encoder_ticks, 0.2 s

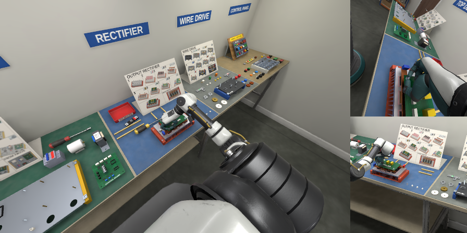R joints 9 38 100 74 -84 -56, 427 -309 79, 3 7 -100, 40 91 8, 2, tips 18 34 106, 18 57 108, 7 44 63, -10 41 57, -22 41 51. Torso joints 447. Base. Head -39 48. Camera 51 -55 698, 52 -42 -75, -63 -77 0
2151,2479,3183,2894,1090,1406,2,18,34,106,18,57,108,7,44,63,-10,41,57,-22,41,51,447,0,0,2048,1601,2595

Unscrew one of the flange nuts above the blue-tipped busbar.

2225,2444,3101,2919,957,1255,0,19,44,100,22,45,100,7,45,62,-10,43,56,-22,42,50,447,0,0,2048,1602,2595
